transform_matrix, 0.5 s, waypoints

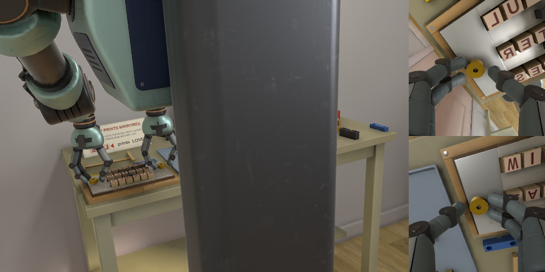R 622 -108 46, 0 0 -100, 21 98 0, 29, tips 0 -24 146, 12 22 147, -12 22 147. L 622 94 47, 0 0 -100, -55 -83 0, 28, tips 0 23 146, 12 -22 146, -12 -22 146. Base. Camera -489 233 479, 87 -38 -30, -42 -91 -7
right matrix: -0.979 0.205 -0.004 0.622 0.205 0.979 -0.004 -0.108 0.003 -0.005 -1.000 0.046; gripper: 0.029; thumb: 0.000 -0.024 0.146; index: 0.012 0.022 0.147; middle: -0.012 0.022 0.147
left matrix: 0.834 -0.551 -0.001 0.622 -0.551 -0.834 -0.003 0.094 0.001 0.004 -1.000 0.047; gripper: 0.028; thumb: 0.000 0.023 0.146; index: 0.012 -0.022 0.146; middle: -0.012 -0.022 0.146
base: 0.000 0.000 0.000

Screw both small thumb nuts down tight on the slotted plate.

right matrix: -0.611 -0.792 -0.003 0.624 -0.792 0.611 -0.005 -0.107 0.006 -0.001 -1.000 0.045; thumb: 0.000 -0.023 0.146
left matrix: 0.861 0.509 0.003 0.625 0.509 -0.861 -0.004 0.094 0.000 0.005 -1.000 0.046; index: 0.012 -0.023 0.146; middle: -0.012 -0.023 0.146
